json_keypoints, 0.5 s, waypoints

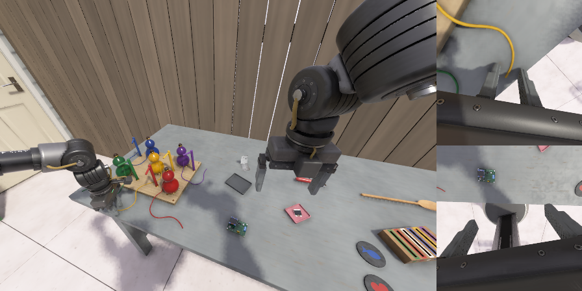R 364 -130 315, 0 0 -100, 0 -100 0, 110. L 449 452 20, 0 0 -100, -97 -26 0, 30. Camera 138 7 582, 81 6 -58, 7 -100 0
{"right": {"points": [364.0, -129.7, 434.7, 363.9, -64.7, 314.7, 363.9, -194.7, 314.7]}, "left": {"points": [448.3, 452.1, 139.8, 424.2, 445.8, 19.7, 472.9, 458.8, 19.8]}}

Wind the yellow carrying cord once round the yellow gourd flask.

{"right": {"points": [363.9, -130.0, 434.7, 364.0, -65.0, 314.7, 363.8, -195.0, 314.6]}, "left": {"points": [448.8, 452.9, 129.8, 423.9, 446.4, 10.0, 472.6, 459.5, 9.7]}}
